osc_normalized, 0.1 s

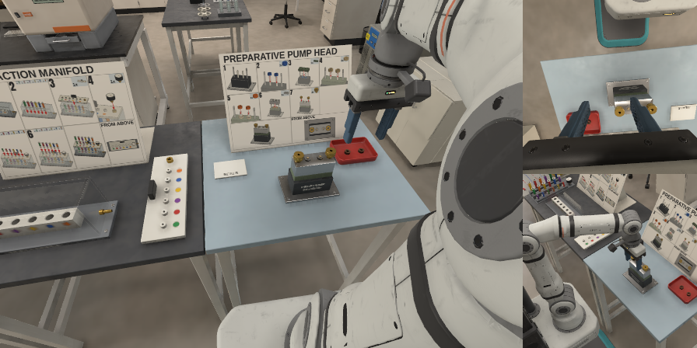R 372 -126 1101, 0 0 -100, -2 100 0, 60. Camera 2 139 1423, 67 -9 -74, -14 -99 0

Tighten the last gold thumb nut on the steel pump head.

done
